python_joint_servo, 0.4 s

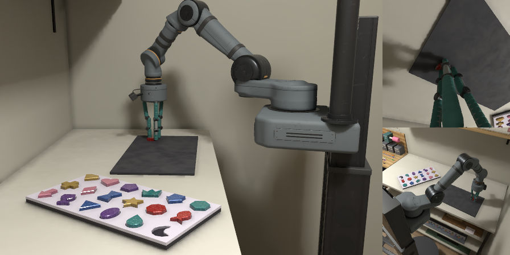R joints 27 -10 43 97 -13 48 59, 581 -180 849, -1 0 -100, -100 -5 1, 25. Torso joints 732. Base. Camera 26 1242 1197, 27 -94 -20, -96 -28 0
arm.servo_j([0.463, -0.181, 0.742, 1.688, -0.220, 0.839, 1.023])
arm.gripper.move(0.025)
torso.move(0.732)
base.move(0.000, 0.000, 0.000)

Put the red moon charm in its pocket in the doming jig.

arm.servo_j([0.463, -0.180, 0.722, 1.686, -0.227, 0.864, 1.016])
arm.gripper.move(0.016)
